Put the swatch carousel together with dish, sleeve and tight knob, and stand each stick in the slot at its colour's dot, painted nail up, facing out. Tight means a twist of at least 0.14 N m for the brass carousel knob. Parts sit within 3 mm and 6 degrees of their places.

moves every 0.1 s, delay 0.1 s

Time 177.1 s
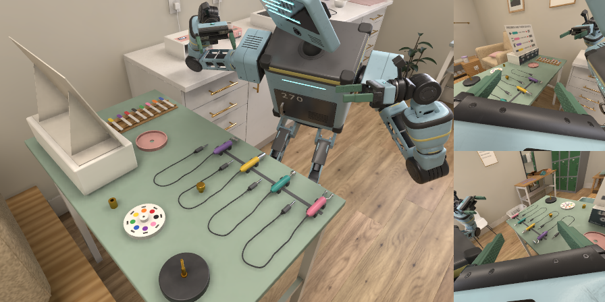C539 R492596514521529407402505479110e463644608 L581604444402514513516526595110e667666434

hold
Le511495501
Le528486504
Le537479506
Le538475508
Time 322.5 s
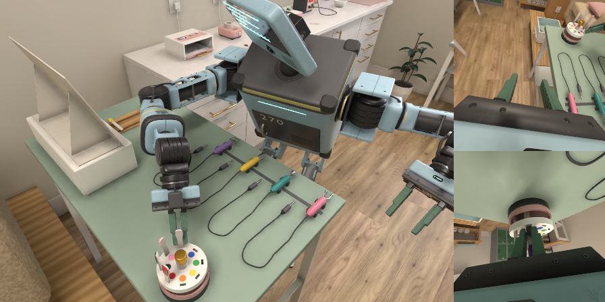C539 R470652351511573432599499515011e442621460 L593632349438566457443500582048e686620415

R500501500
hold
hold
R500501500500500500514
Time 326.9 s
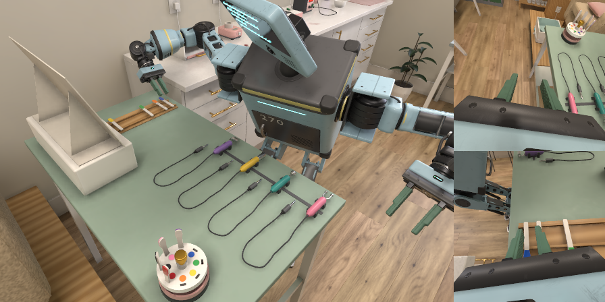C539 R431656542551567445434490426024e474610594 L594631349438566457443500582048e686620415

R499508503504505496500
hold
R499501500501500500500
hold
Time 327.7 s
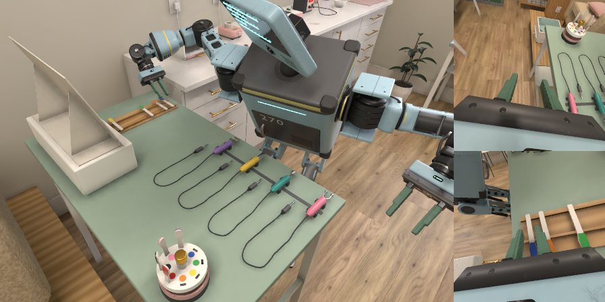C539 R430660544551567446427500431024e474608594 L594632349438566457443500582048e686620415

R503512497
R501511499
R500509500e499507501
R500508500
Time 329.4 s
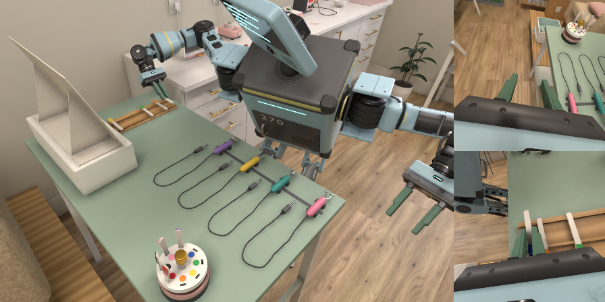C539 R432659537549569446431494428011e474610594 L594631349438566457443500582048e686620415

R510488440489489519500
R511489437489488520500
R511489437490488520500
R512489436491487521500e475512491
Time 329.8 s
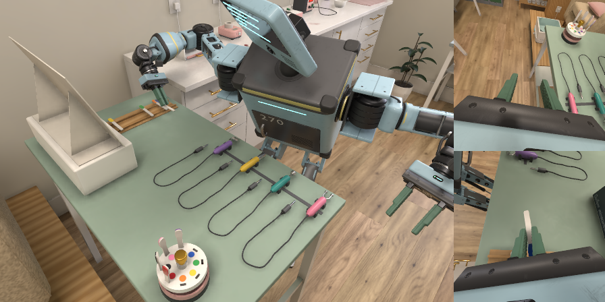C539 R436654512539573444449466421011e472612594 L594632349438566457443500582048e686620415

R513490437491487521500
R513490437492486521500
R513490437493486522500
R514491437493486522500
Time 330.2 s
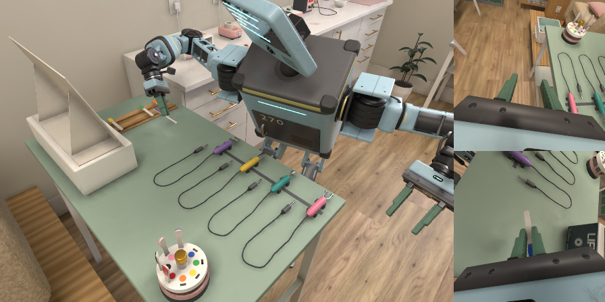C539 R442649485527577443480446418011e459616588 L594632349438566457443500582048e686620415

R515491438494486522500
R515491438495485522500
R516490437496485523500
R516491437496485523500
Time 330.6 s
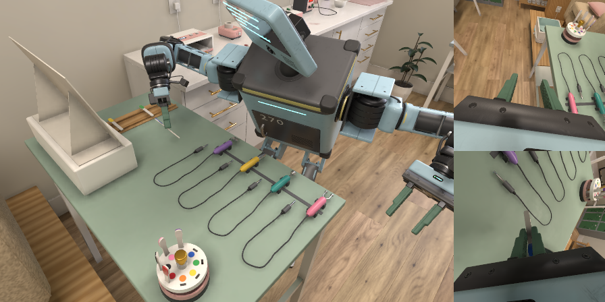C539 R448645458514580442517440422011e438617568 L594631349438566457443500582048e686620415

R517491437497485523500
R518491438499484523500e472510406
R519490439499484523500e485504408
R519491439500485523500e496499411
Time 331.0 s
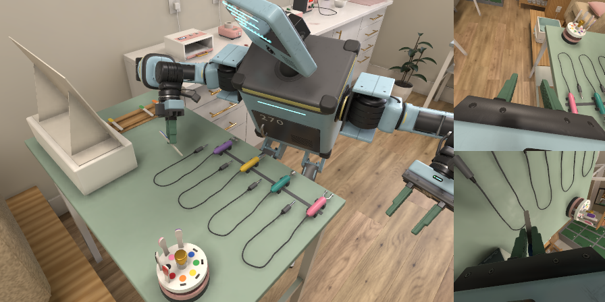C539 R456642432501581441553450432011e421624531 L593632348438566457443500582048e686620415

R520492439501485523500e506495414
R521492440502487522500e514489421
R522493441503489520500
R523493441503492517500
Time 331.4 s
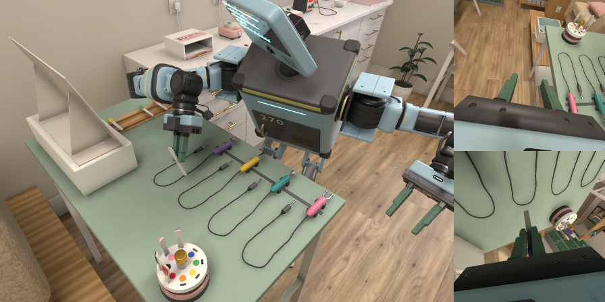C539 R465638406487580442579473445011e423622494 L593632348438566457443500582048e686620415

R523493441502496515500
R523494442501501512500
R524494442501504509500
R525494442500506508500
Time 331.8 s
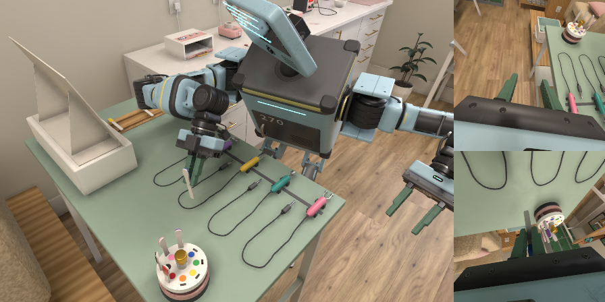C539 R476635380473579444584491447011e438615466 L594632348438566457443500582048e686620415

R523495444500506508500
R515499451500504506500
R504502458500503504500
R491507467
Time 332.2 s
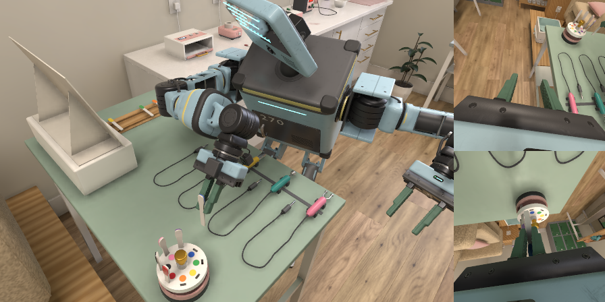C539 R484634358462576448581500441011e459610448 L594632348438566457443500582048e686620415

R485511474499500501500
R487513485
R493513495
R497508499
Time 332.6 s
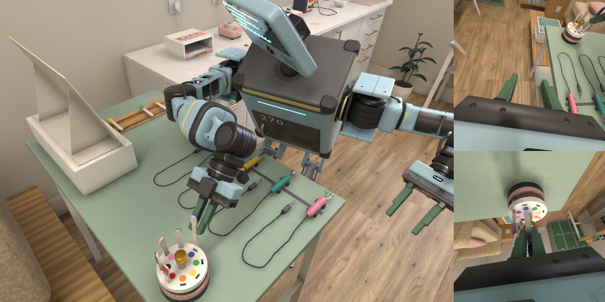C539 R480638349460575447580500440011e466611443 L593632348438566457443500582048e686620415

R499503500
hold
hold
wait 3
R499505500500501500500
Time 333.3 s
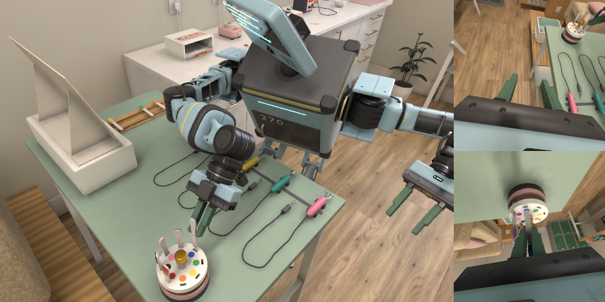C539 R480640349460575447580500440011e466612444 L594632349438566457443500582048e686620415

R499509501500502500500
R500510500
R500507500
R500504500
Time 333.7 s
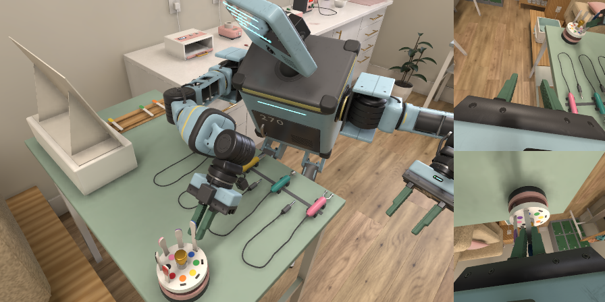C539 R479643349459575448579500439011e466614443 L594632348438566457443500582048e686620415

hold
hold
hold
R500506500
R500513500
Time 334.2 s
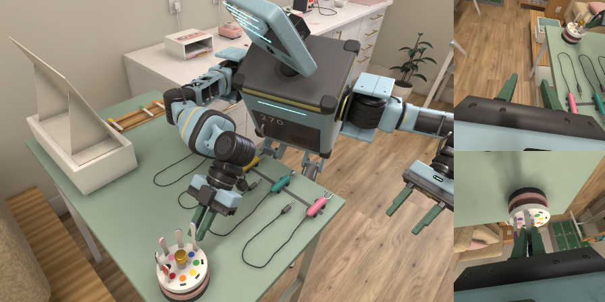C539 R479643349459575448579500439011e466614443 L594632348438566457443500582048e686620415

R500516500
R500515500500500499500
R500512500
R499509501500499500500
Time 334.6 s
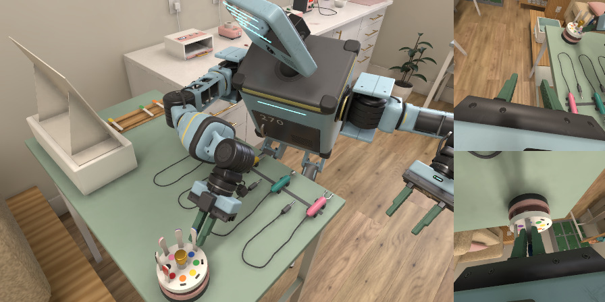C539 R479649349460575448579500439011e465617443 L594632348438566457443500582048e686620415

R497504502500493500500
R495501503501486500500
R494500504501482500500
R493501504500482500500
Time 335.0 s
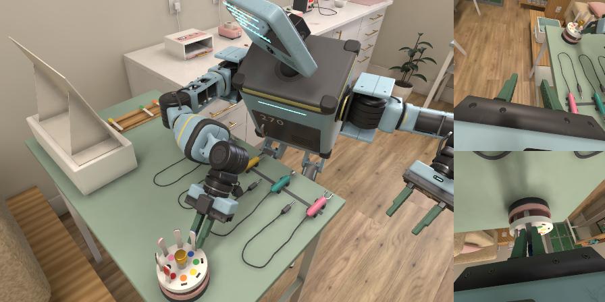C539 R478651350465576444585500447011e460619446 L594632348438566457443500582048e686620415

R493500503500482499500
R493500502500482499500
R493500501500482500500
R492501501500482500500
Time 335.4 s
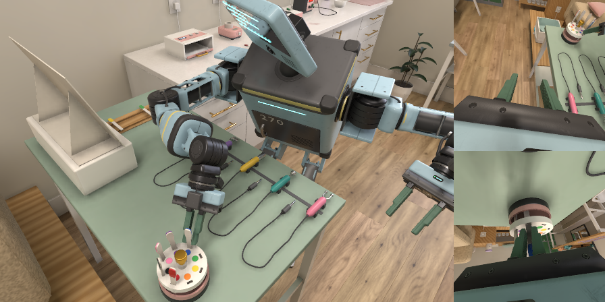C539 R475651351482575437596500472011e451620452 L594632349438566457443500582048e686620415

R492500501501482500500
R492500500501482500500
R493500499500482500500
R493500499500483500500
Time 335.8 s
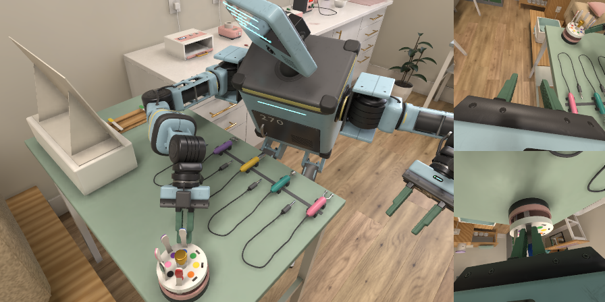C539 R472652351499576435600500499011e445622457 L594632349438566457443500582048e686620415

R495501500500489500500
R499503500
hold
hold
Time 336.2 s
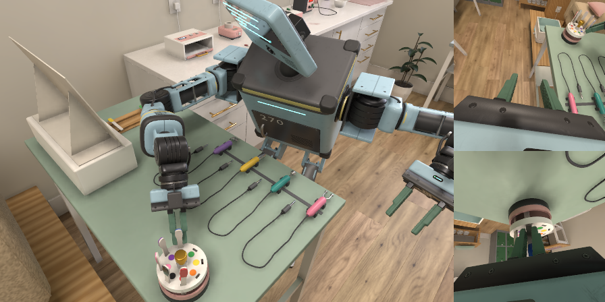C539 R470652351510575435599500515011e444624459 L593632349438566457443500582048e686620415

hold
R500500500500500500514
R500500500500500500511
hold
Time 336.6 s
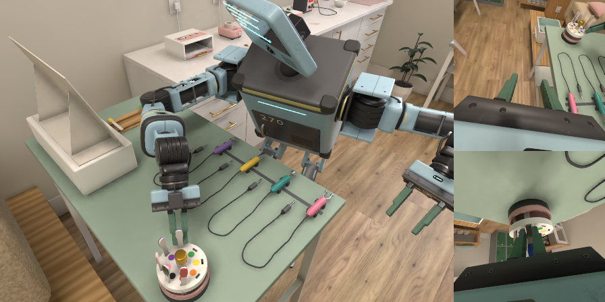C539 R470652351510575435599500515021e444624459 L594632349438566457443500582048e686620415

hold
hold
hold
R498494510
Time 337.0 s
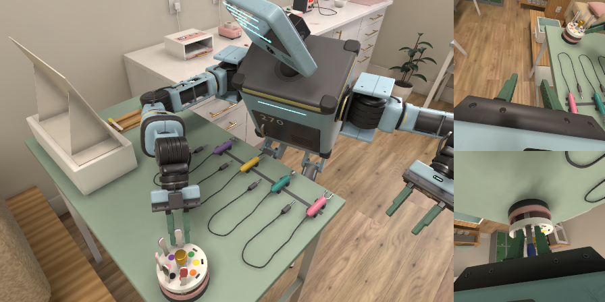C539 R470652351510575435599500515022e444624459 L594632349438566457443500582048e686620415

R496487521
R492481533500500500505
R490481542501499499500
R485484552501498497500
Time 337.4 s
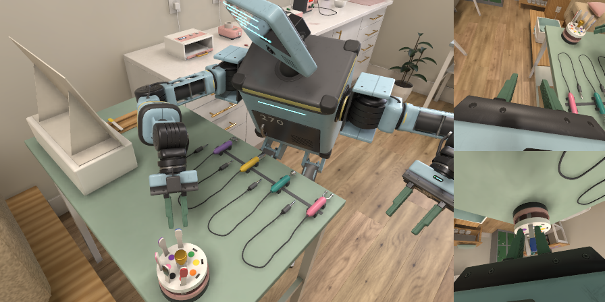C539 R468646361510575435599500515027e438622465 L594632348438566457443500582048e686620415

R480487559501497496497
R478490561501497496500
R478491562501497496500
R478493563502500493500
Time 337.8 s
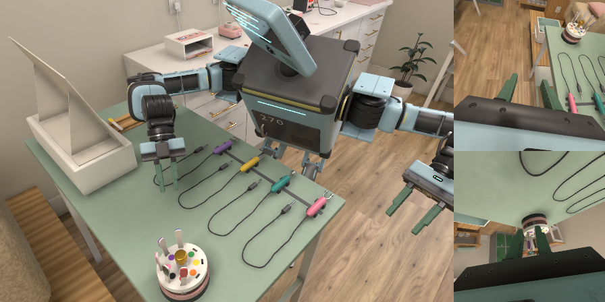C539 R459641386516575436598495519024e426622486 L593632349438566457443500582048e686620415

R478494562504505489500
R478495562506512483500
R479497563508519477500
R478499563510523474500
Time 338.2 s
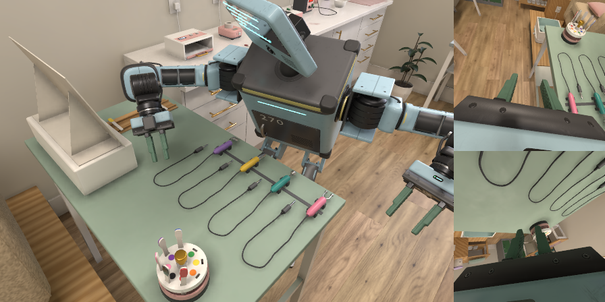C539 R450638413523575437597476506024e420623513 L594632348438566457443500582048e686620415

R478501563511525473500
R478502562512525473500
R478503563513525473500
R478504563513524473500
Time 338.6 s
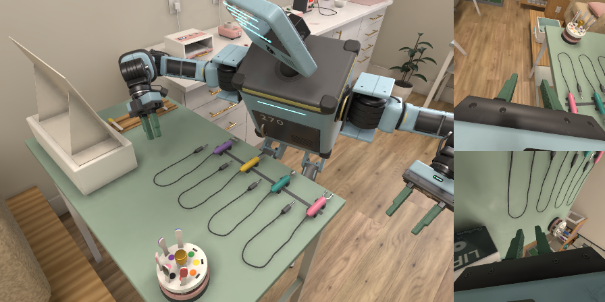C539 R441638440529574439576443467024e424623542 L594632349438566457443500582048e686620415

R478505562513524473500
R477507562514525474500e531494549
R478509563515525474500e531496541
R478510562515524474500
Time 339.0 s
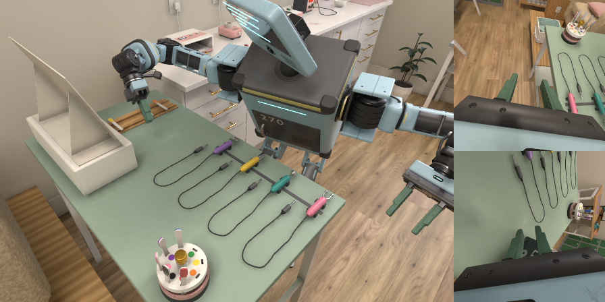C539 R431640467536573441533431435024e436619566 L594631349438566457443500582048e686620415

R478512562516524475500
R478513561516523475500
R478514561517523475500
R478516561518523476500
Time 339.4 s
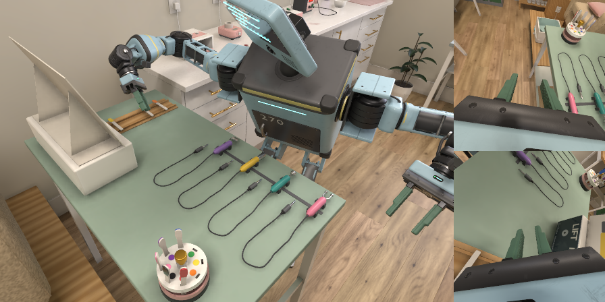C539 R422645493543570444482445418024e448615579 L594632349438566457443500582048e686620416

R478518560518522477500e511491507
R479518557517521478500
R481518552516519480500
R487517537514516484500
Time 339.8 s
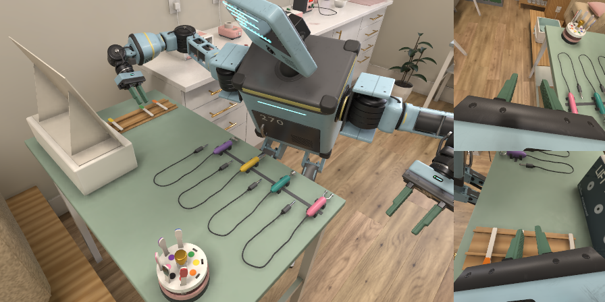C539 R413652518549568446443478421024e453611583 L594632349438566457443500582048e686620415

R492516522511513488500
R496512510507508493500
R498508503504504496500
R500504500502502498500
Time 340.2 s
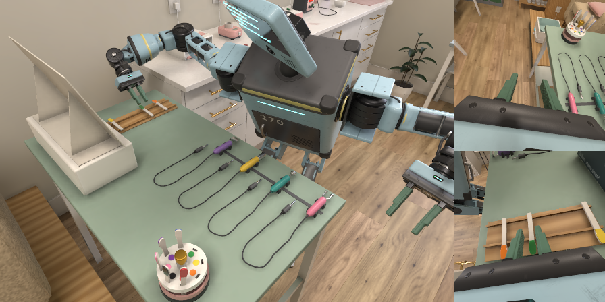C539 R410658527551568447429498430024e453609582 L594632348438566457443500582048e686620415

R500502499
hold
hold
hold
R504508495500502500500
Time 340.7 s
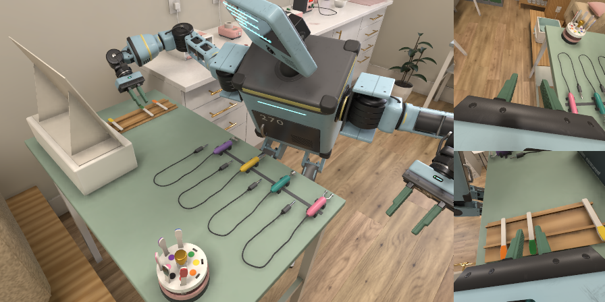C539 R410659527551568447428500431024e452609582 L594632348438566457443500582048e686620415

R507516491501504501500
R506516493500504501500
R503513498500502500500
R501507500
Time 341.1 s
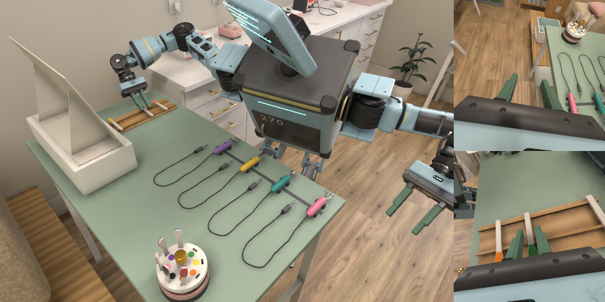C539 R412664524548568445425500434024e454609583 L594632348438566457443500582048e686620415

hold
R500500500
R500500500500500500476
hold
hold
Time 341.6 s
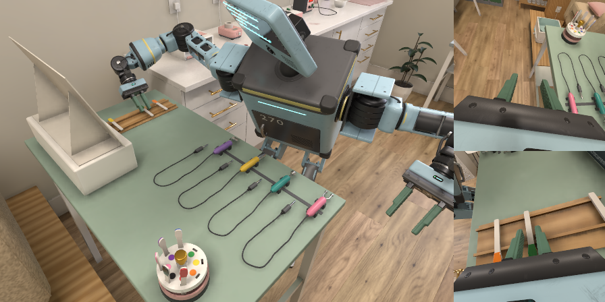C539 R412666524548568445425500434019e454609583 L594632348438566457443500582048e686620415

hold
hold
hold
R500489499500500501500
R501478496499499502500
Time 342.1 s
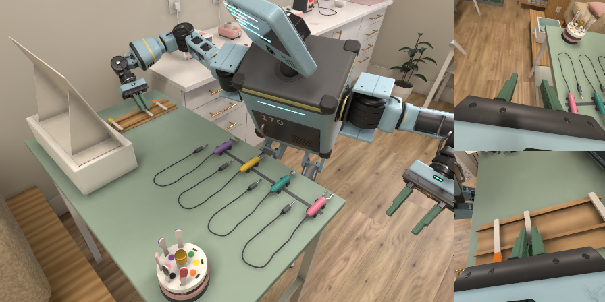C539 R412665524548568445425500434011e453609583 L594632349438566457443500582048e686620415

R507477483495494508500e507501505
R515482467491488516500
R520485454487483523500
R524487446485479527500
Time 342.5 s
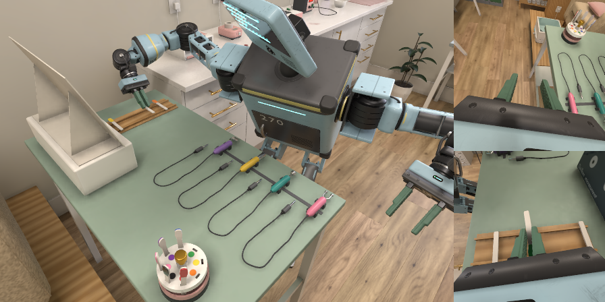C539 R417656514543571444435482426011e456609585 L594632349438566457443500582048e686621415

R526488442485477529500
R526488441486477529500
R525488441487477529500
R525489441488476530500e475511482
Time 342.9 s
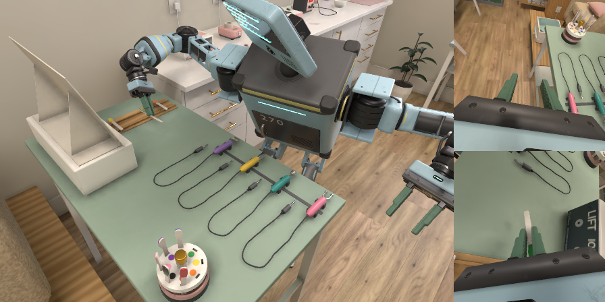C539 R427651490531576442477447418011e455612584 L594632348438566457443500582048e686621415

R526489440490476530500e468511475
R525489441491476530500e463509465
R525490441492475530500e459510455
R525491441494475530500
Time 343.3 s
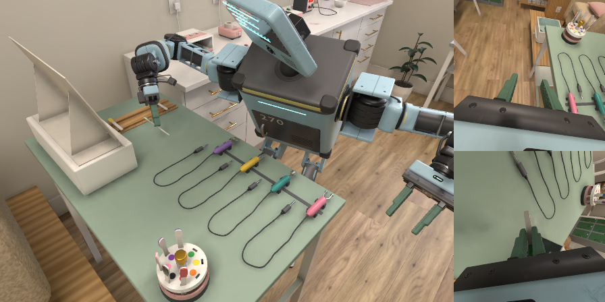C539 R438647464517579441533439428011e442616573 L594632349438566457443500582048e686620415

R525490441495477530500
R525490441496479528500
R526490441498484524500
R526491441499489520500e481509408
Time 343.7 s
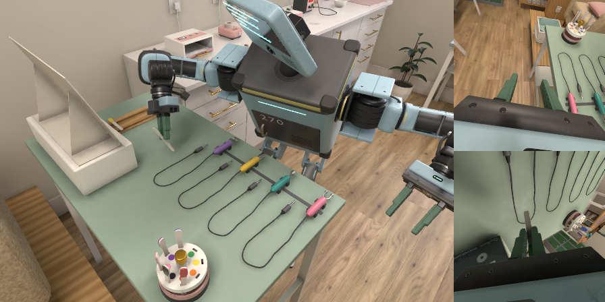C539 R450643439504580440576459450011e424623545 L594632349438566457443500582048e686620415

R526491441500494517500e492501409
R526491441500498514500e503494412
R526492441500502511500
R526493442500504509500
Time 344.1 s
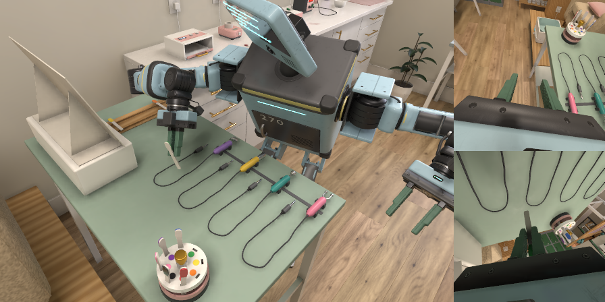C539 R461639413490579440587478456011e421624505 L594631348438566457443500582048e686620415

R526493441500506508500
R526494441500506507500
R526494441500506507500
R526495441500506508500
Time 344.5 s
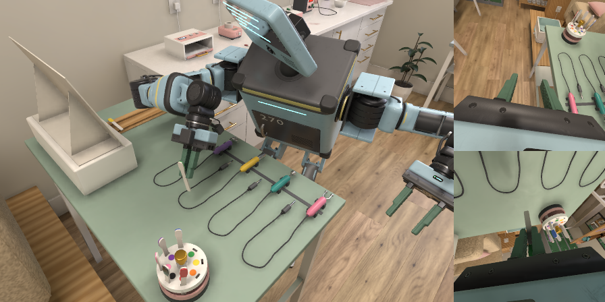C539 R472636388476578442585488449011e432619473 L594632348438566457443500582048e686620415

R526495442500506508500
R524496443500505507500
R515498449500504505500
R504502456499503504500
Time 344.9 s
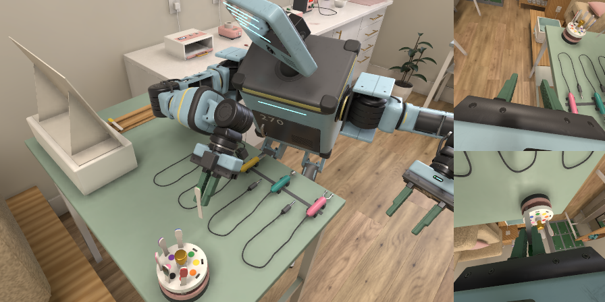C539 R483634363463575445582498442011e453613451 L594632348438566457443500582048e686620415

R492507465
R485511473
R487514485
R493514495
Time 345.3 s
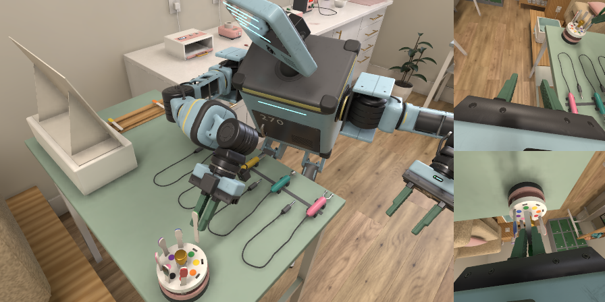C539 R480637350460574446580500440011e465612444 L594632348438566457443500582048e686620415

R497509499
hold
hold
hold
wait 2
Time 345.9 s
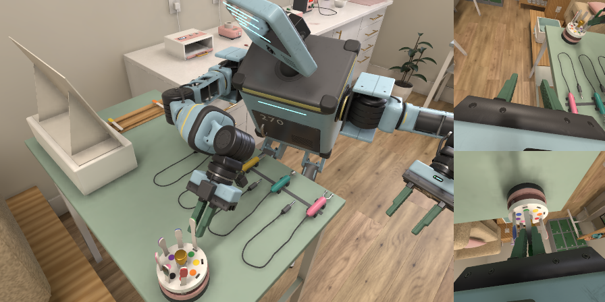C539 R479640349460574445580500441011e465614444 L594632349438566457443500582048e686620415

hold
R499504501501501500500
R499508501501502500500
R500509500
R500507500
